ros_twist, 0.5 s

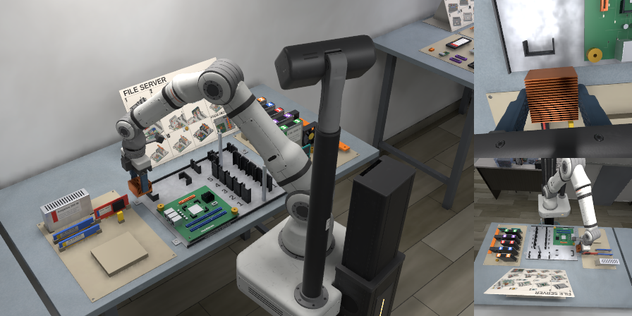R 592 198 96, 0 0 -100, -99 12 0, 56. Base. Camera -610 945 1208, 57 -57 -59, -71 -70 -1

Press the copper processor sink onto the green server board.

twist: {linear: {x: -0.185, y: -0.122, z: -0.034}, angular: {x: 0.00, y: 0.00, z: 0.00}}
gripper: {position: 0.049}
cmd_vel: {linear: {x: 0.000, y: 0.000}, angular: {z: 0.000}}
